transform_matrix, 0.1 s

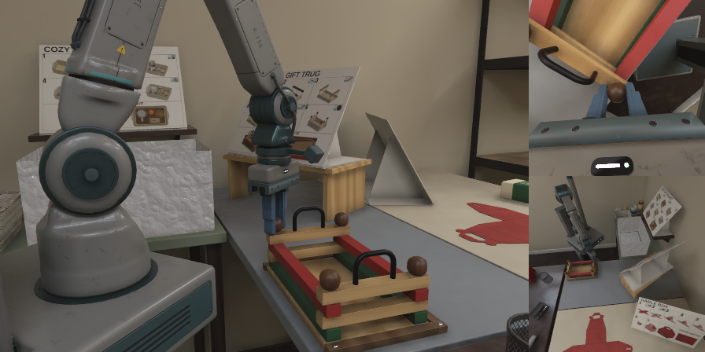R 361 -131 101, 0 0 -100, -100 8 0, 27. Base. Camera -311 -479 350, 86 47 -20, 48 -88 -2
matrix: -0.080 -0.997 0.002 0.361 -0.997 0.080 0.001 -0.131 -0.001 -0.002 -1.000 0.101; gripper: 0.027
base: 0.000 0.000 0.000

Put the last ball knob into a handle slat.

matrix: -0.493 -0.870 0.002 0.361 -0.870 0.493 0.000 -0.131 -0.001 -0.002 -1.000 0.100; gripper: 0.017
